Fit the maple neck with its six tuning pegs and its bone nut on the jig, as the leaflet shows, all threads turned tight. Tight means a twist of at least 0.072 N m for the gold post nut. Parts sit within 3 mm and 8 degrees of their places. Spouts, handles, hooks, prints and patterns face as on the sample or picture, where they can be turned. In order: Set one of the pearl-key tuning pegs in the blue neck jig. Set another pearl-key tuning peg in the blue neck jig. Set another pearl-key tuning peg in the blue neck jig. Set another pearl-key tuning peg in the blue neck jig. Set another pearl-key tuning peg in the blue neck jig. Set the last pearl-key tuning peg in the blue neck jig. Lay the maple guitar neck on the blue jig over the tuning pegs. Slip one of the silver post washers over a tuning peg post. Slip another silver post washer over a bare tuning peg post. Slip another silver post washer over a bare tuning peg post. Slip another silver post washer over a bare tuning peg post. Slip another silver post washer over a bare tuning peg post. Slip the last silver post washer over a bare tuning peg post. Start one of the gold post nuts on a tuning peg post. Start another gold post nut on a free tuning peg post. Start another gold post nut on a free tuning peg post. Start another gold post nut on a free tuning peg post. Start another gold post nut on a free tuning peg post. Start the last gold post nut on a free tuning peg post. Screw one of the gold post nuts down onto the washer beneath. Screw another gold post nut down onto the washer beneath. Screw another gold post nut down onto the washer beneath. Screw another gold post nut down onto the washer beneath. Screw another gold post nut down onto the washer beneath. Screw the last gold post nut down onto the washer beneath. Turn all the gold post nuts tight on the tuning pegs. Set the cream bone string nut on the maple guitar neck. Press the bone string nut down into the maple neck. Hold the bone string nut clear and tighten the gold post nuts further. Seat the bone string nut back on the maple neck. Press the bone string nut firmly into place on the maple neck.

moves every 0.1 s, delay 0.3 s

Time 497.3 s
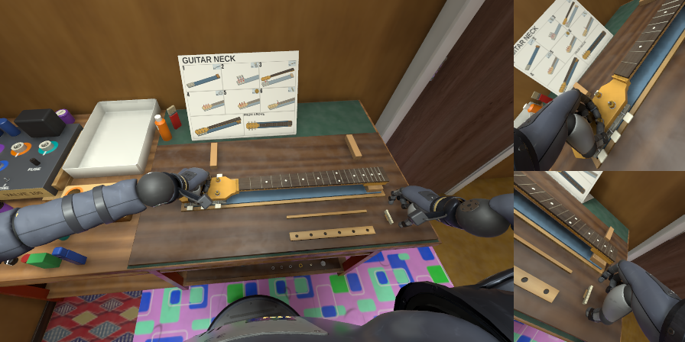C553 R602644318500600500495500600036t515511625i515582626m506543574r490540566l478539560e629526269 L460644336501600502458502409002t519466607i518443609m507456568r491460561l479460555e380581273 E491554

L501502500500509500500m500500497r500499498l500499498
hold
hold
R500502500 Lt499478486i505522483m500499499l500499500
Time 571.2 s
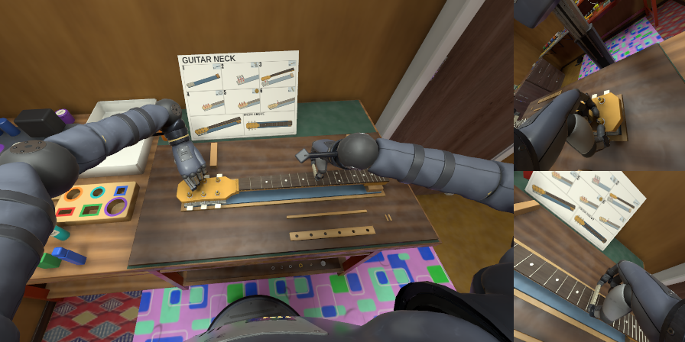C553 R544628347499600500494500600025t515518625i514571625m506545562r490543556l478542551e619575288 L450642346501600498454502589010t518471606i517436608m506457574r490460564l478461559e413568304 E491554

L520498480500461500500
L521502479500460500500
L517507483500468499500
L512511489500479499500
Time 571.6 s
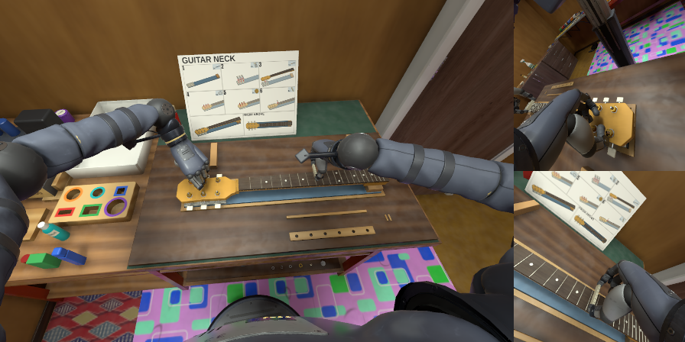C553 R544628347499600500494500600025t515518625i514571625m506545562r490543556l478542551e619575288 L456639340501600499424502565009t518470606i517436608m506456574r490460566l479461560e399566298 E491554

L506514495500490499500e494504494
L502513499t500495500i501506500
L500508501
L499504500500501500500i501506500
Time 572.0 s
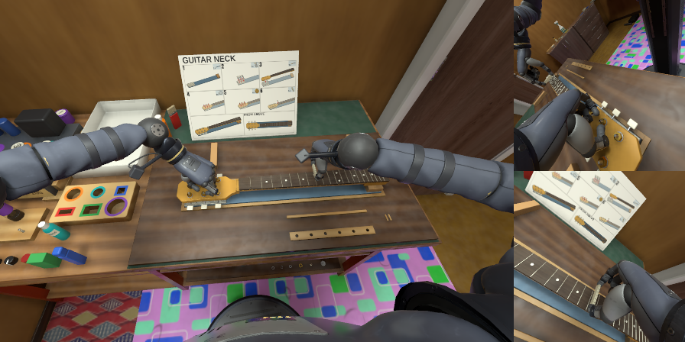C553 R544628347499600500494500600025t515518625i514571625m506545562r490543556l478542551e620575288 L461642335502600499407502537009t518470606i517436608m506456574r490460566l479461560e392568292 E491554

Lt500503500i501506500
Lt500500499i500503498
Lt501490495i502511493m500500498r500500498l500499498
Lt502481489i503517487m500500497r500500497l501500497
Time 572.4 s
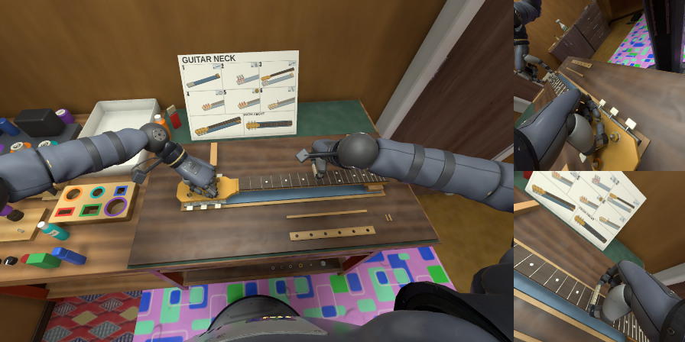C553 R544628347499600500494500600025t515518625i514571625m506545562r490543556l478542551e620575288 L461644335502600499407503537003t517467607i519442609m506456574r490460566l479461560e392568292 E491554

Lt503479487i505519485m500500497r500500497l501500497
L500501500500502500500t502479487i504522485m500500497r500500497l501500497
L500501499500507500500t503478486m500500497r500500497
L500501500500514500500t503478486i505522484m500500497r500500497l500500498
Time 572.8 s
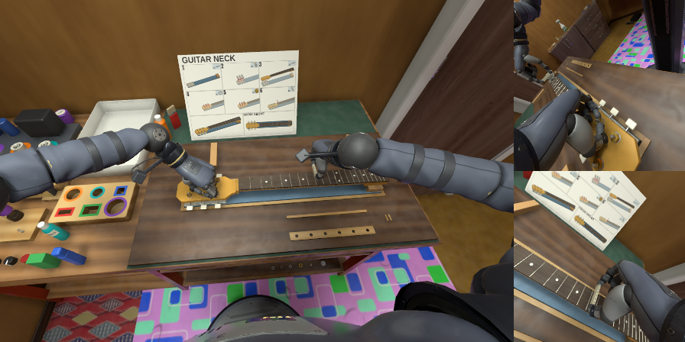C553 R544628347499600500494500600025t515518625i514571625m506545562r490543556l478542551e619575288 L461644335502600499407502537002t518466606i519443608m506456571r490460563l479461557e392568292 E491554

L500502499500520500500m500500497r500500497l500500498
L500502499500524500500
L500502499500526500500t501477485m500500497r500499497l500499498e521499514
L500502499500523500500
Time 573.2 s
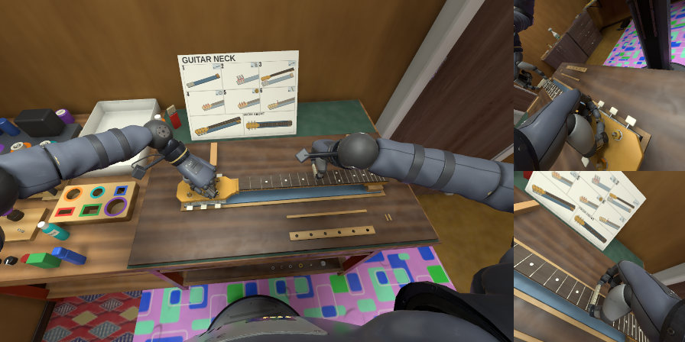C553 R544628347499600500494500600025t515518625i514571625m506545562r490543556l478542551e619575288 L461644335502600499415502553002t519466607i518443609m506456567r490460560l479461554e396569295 E491554

L499502499500518500500
L499502499500513500500t499477484m500499498r500499499l500499499
hold
hold
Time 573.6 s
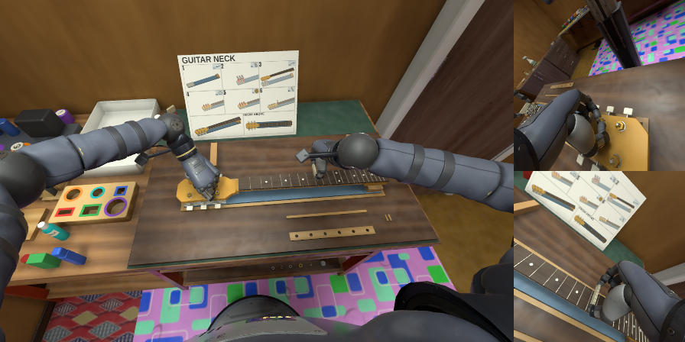C553 R544628347499600500494500600025t515518625i514571625m506545562r490543556l478542551e619575288 L461644335502600499436502577002t521466607i518443609m506456565r490459557l479460552e403569299 E491554

Lt499481488i504519487r500499499
L499502499t500492496i502508496r500499500
Lt500501500i500499500r500501500
Lt500502500i499498500
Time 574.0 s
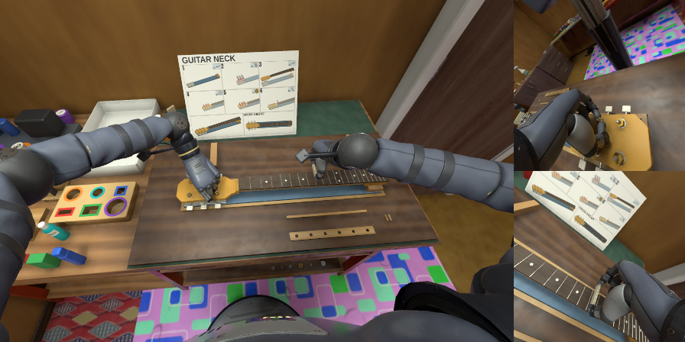C553 R544628347499600500494500600025t515518625i514571625m506545562r490543556l478542551e619575288 L461644335502600498441502580003t521466607i518443609m506455563r490458556l478459552e405569300 E491554

Lt501504501i499497500
Lt500505500i499496500
Lt499504500i500494499m500501505r500500503l500500502
Lt498500499i500496499m500502507r500501504l500501503
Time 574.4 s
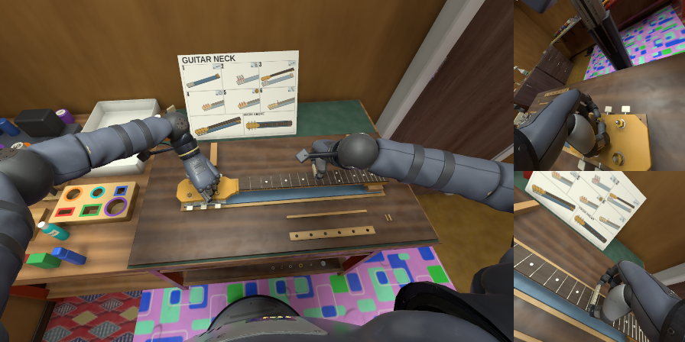C553 R544628347499600500494500600025t515518625i514571625m506545562r490543556l478542551e620575288 L461644335502600498441502581007t521470607i518440609m506455563r490459557l478459552e405569300 E491554

Lt498499499m500502507r500501507
Lt498498500m500500506l501502504
L500500500m500499504r500500502
L501497500500499500500m500499503r500500502l501501503
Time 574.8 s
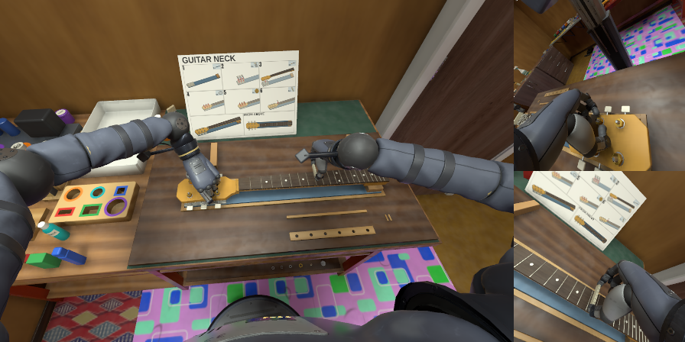C553 R544628347499600500494500600025t515518625i514571625m506545562r490543556l478542551e619575288 L461644335502600498441502581010t519471606i518436608m506457570r491460562l478460554e405569300 E491554

L502493500500497500500t499500500
L509493501500490500500l500500502
L517496502500482500500r499499501e495497498
L522500502500478500500e495498498
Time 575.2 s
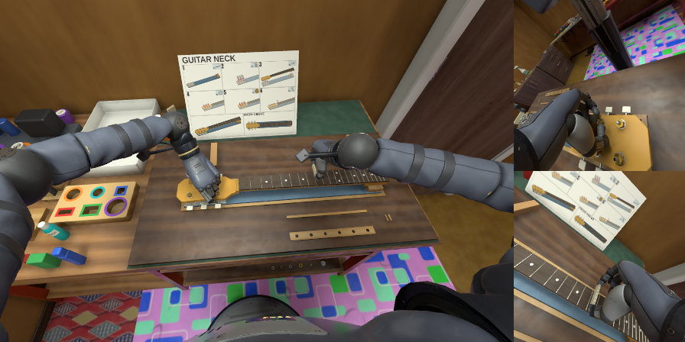C553 R544628347499600500494500600025t515518625i514571625m506545562r490543556l478542551e619575288 L461643335502600498439502579009t518470607i518435608m506456574r491461565l479461558e404569300 E491554

L521503502500478500500e495500497
L515507501500484499500
L507509501500492499500t500497500i500504500
L501508500t500495500i500506500
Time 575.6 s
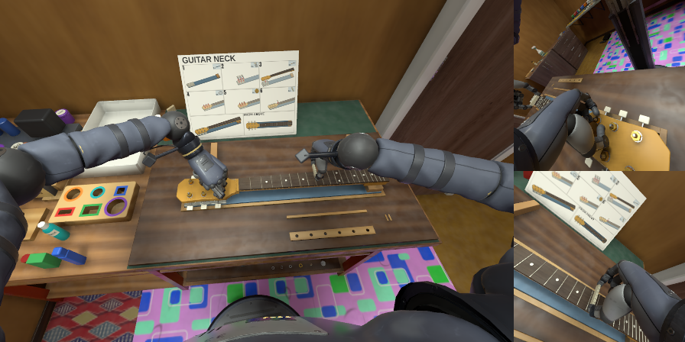C553 R544628347499600500494500600025t515518625i514571625m506545562r490543556l478542551e619575288 L470642336501600499419502559010t517470607i518435608m506456574r490460566l479461559e402568299 E491554

L500504500501501500500
Li501506500
Lt500503500i501506500
Lt501500498i501503498
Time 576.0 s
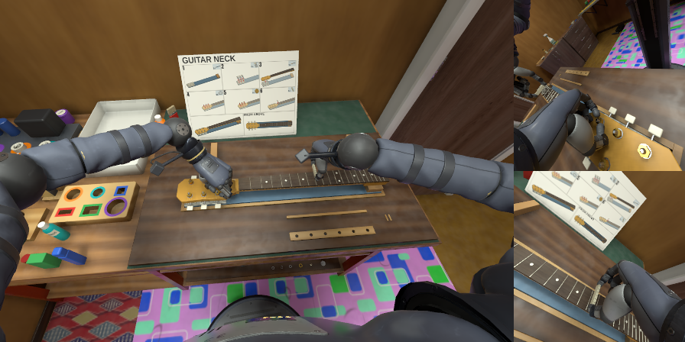C553 R544628347499600500494500600025t515518625i514571625m506545562r490543556l478542551e620575288 L471644336502600499415502553003t517467607i518440608m506456574r490460566l479461559e402570298 E491554

Lt501490494i502510493m500500498r500500498l500499498
Lt502480489i503517487m500500497r500500497l501500497
Lt502478487i504519486m500500497l501500497
L500501500500505500500t503478487i505521485m500500497r500500497l501499498
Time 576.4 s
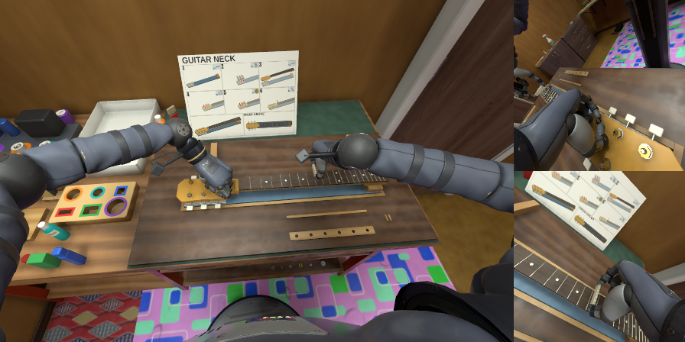C553 R544628347499600500494500600025t515518625i514571625m506545562r490543556l478542551e619575288 L471644336502600499416502554002t518467606i519443608m506456573r490460565l478461558e402570299 E491554

L500501500500510500500t502477486m500500497r500500497l501499498
Rt502516497i503485497 L500501500500517500500i505522484m500500497l500500498
L500501500499522500500m500500497r500500497l500500498
L500502499499525500500e523497512
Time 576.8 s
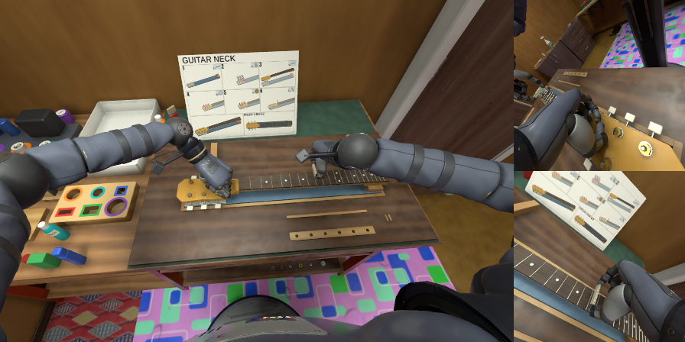C553 R544628347499600500494500600025t515518625i514571625m506545562r490543556l478542551e620575288 L471644336502600499419502559001t518466606i518443608m506456569r490460561l479460555e404570300 E491554

L500502499500525500500i505522483m500500497r500499497l500499498
L500502499500521500500
L500502499500515500500m500500497l500499498
L500502499500509500500
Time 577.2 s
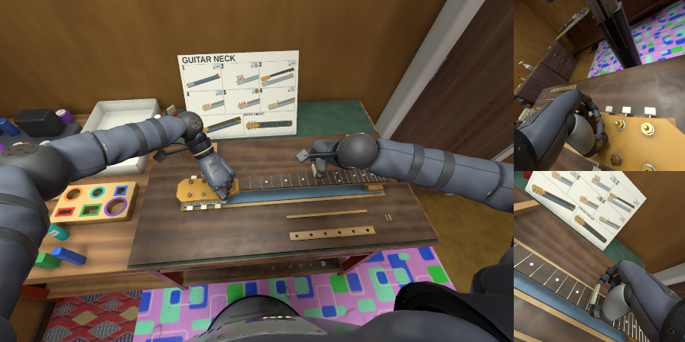C553 R544628347499600500494500600024t515519624i516571626m506545562r490543556l478542551e619575288 L471644336502600498444502583001t519466607i518443609m506456566r490460559l479460553e413569304 E491554

Lm500499498r500499499l500499499
hold
hold
Lt501487493i503514492
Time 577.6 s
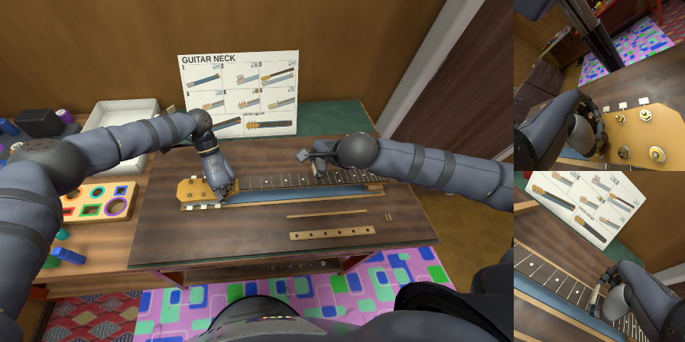C553 R544628347499600500494500600024t515519624i516571626m506545562r490543556l478542551e620575288 L472644336502600498457502590002t518466607i518443609m506456563r490459557l478459551e417569305 E491554

Lt500499499i500502499
L500502500t500501500i500499500
Lt501503500i500497500
Lt501504501i500496500
Lt500506501i499493499m500501503r500501502l500501501
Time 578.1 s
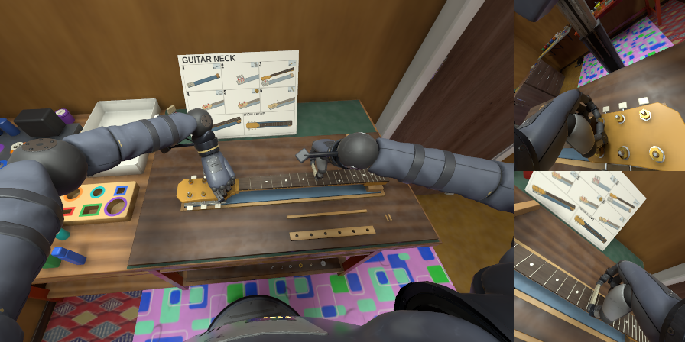C553 R544628347499600500494500600024t515519624i516571626m506545562r490543556l478542551e620575288 L472644336501600498457502590002t518466607i518443609m506455562r490458556l478458551e417570305 E491554

Lt499503499i499495499m500501507r500500504l501503503
Lt499500499m500502507r500501503l500501504
L500500500m500500506r500501506l501502504
Lm500500505l501501505
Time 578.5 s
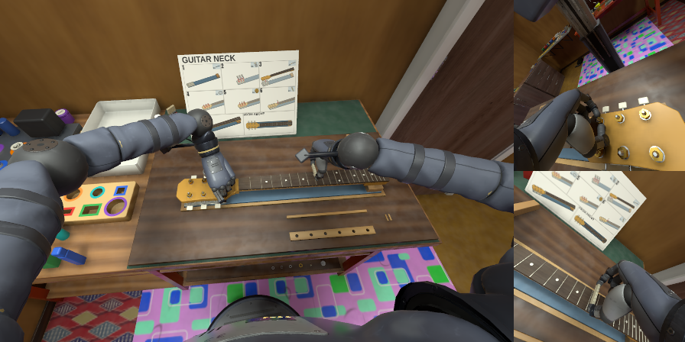C553 R544628347499600500494500600024t515519624i516571626m506545562r490543556l478542551e620575288 L471644336501600498457503590011t519472607i518437608m506456564r490459558l478459552e417570305 E491554

L500498500r500500504
L500492500500499500500i500501500r500500502
Rt503516497i501485496 L499490500500493500500r500500502l500500501
L499492500500482500500m500500501
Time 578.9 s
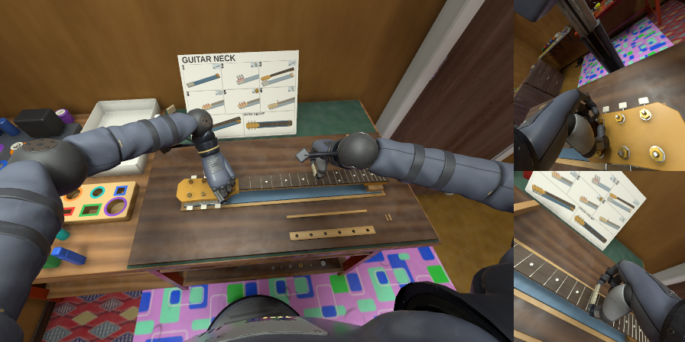C553 R544628347499600500494500600024t515519624i516571626m506545562r490543556l478542551e620575288 L472644336501600498457502590010t518471606i517435608m506457573r490460564l479461558e417569305 E491554

L499496500500470500500e472495489
L499499500500460500500
L498501500500454500500
L499502499500452500500e460496475
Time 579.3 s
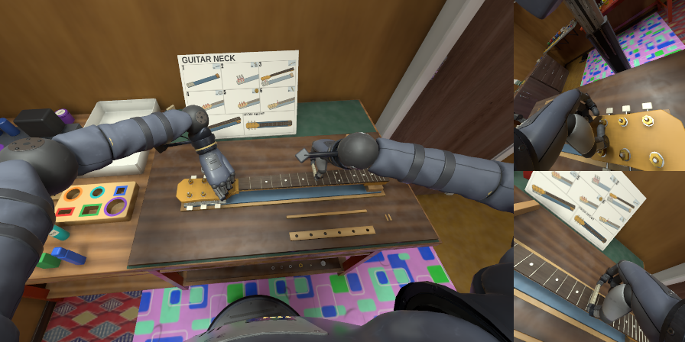C553 R544628347499600500494500600024t517518625i515571625m506545562r490543556l478542551e619575288 L471640336501600498436502577009t518471606i518436608m506457574r490460566l479461559e409568303 E491554

Rt500516497 L499501500501453500500
L499500500501455499500e472484482
L500500500501458499500e482473491
L500501500500467500500
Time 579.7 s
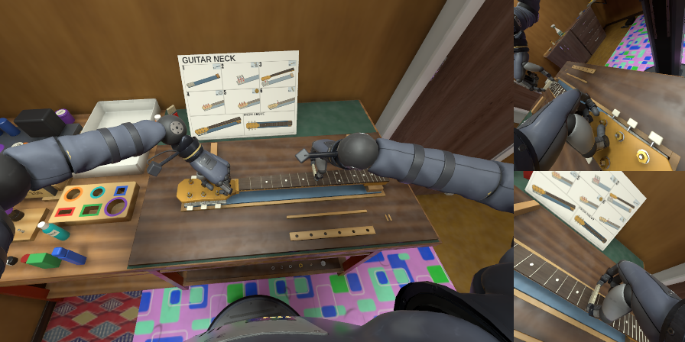C553 R544628347499600500494500600024t517518625i515571625m506545562r490543556l478542551e620575288 L471640336501600499404501526009t518471606i518436608m506457574r490460566l479461559e393566294 E491554

L500501500500474500500
L500501500500478499500e500480502
L501501499500479499500e495497496
L501501499499476500500e489523487
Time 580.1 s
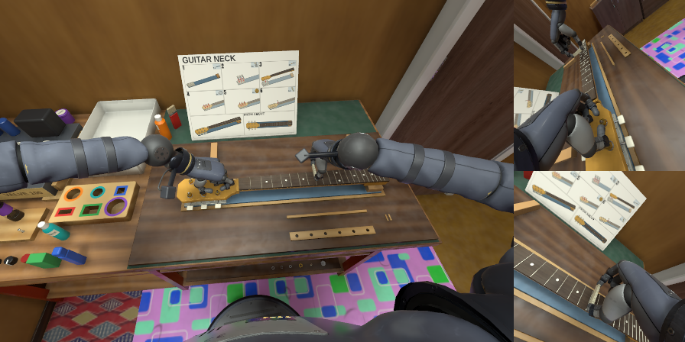C553 R544628347499600500494500600024t517518625i515571625m506545562r490543556l478542551e620575288 L471640336501600501404501472009t518471606i518436608m506457574r490460566l479461559e388555292 E491554

Rt499516497 L500501500500472500500e487545479
L498501502501469500500
L497503502501469500500
L499504502500470500500
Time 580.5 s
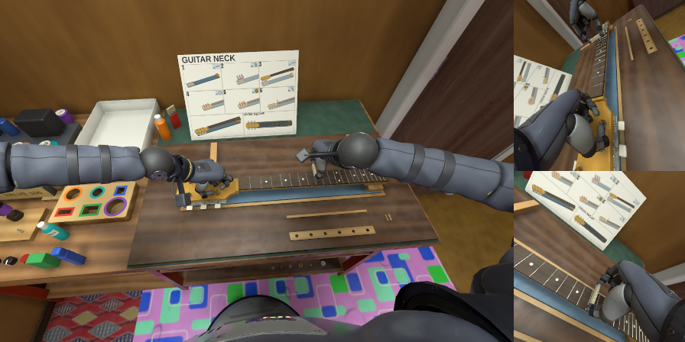C553 R544628347499600500494500600024t516518625i515571625m506545562r490543556l478542551e619575288 L471640336502600501422502437009t518471606i518436608m506457574r490460566l479461559e385562287 E491554

L500507501500477500500
L501511500501489500500
L500511500t500495500i501505500
hold
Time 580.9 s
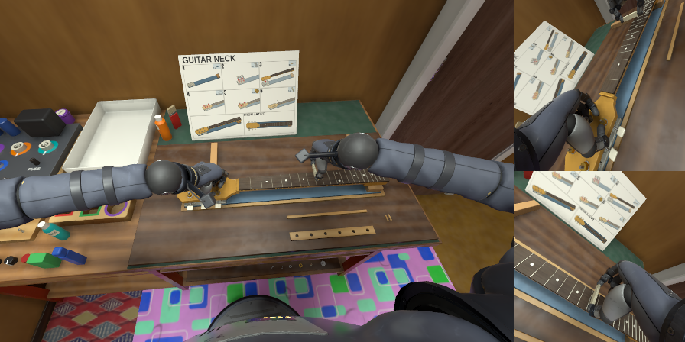C553 R544628347499600500494500600024t515519624i515571625m506545562r490543556l478542551e620575288 L470641336501600501451502413009t518471606i518436608m506457574r490460566l479461559e385575283 E491554

L500503500i501505500
Li500505500
Lt499503500i500505500
L500501500t500499498i500504497
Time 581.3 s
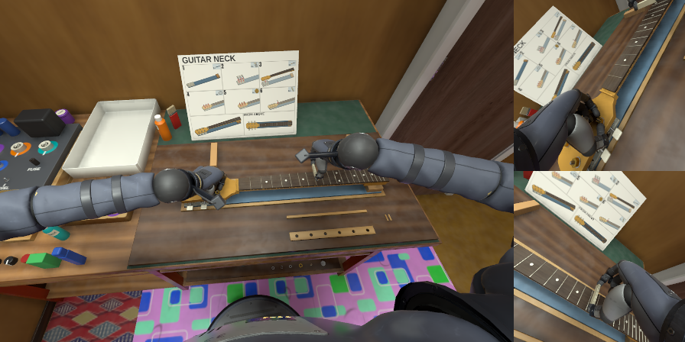C553 R544628347499600500494500600024t515519624i515571625m506545562r490543556l478542551e620575288 L470644336501600502456503410003t518467607i518440608m506457574r490460566l479461559e386577283 E491554

Lt501488493i502511492m500500498r500500498l500499498
Lt503480489i504517487m500500497r500500497l501500497
L500500499500503500500t503479488i505519486m500500497r500500497l501499497
L500501500500507500500t503478487i505522485m500500497r500500497l501499497
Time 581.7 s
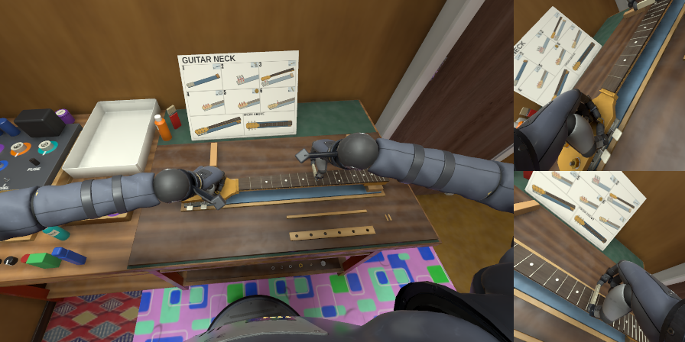C553 R544628347499600500494500600024t515519624i515571625m506545562r490543556l478542551e619575288 L470644336501600502456503410002t517467606i518443608m507457574r490460566l479461559e386577283 E491554

L500501500500513500500i505522484m500500497r500500497
L500501500500519500500m500500497r500500497l500500498
L501502499500522500500m500500497r500500497l500500498
L501502499500523500500
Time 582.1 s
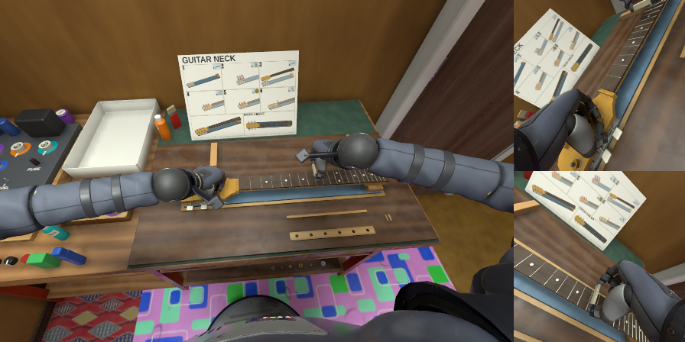C553 R544628347499600500494500600024t515519624i515571625m506545562r490543556l478542551e620575288 L470644336501600502449503414001t518466606i518443608m507457570r490460562l479460555e385575283 E491554

L501502499499523500500t501478485m500500497r500499497l500499498
L502502499500523500500
L501502499500521500500
L501502499500517500500m500499498r499499499l500499499
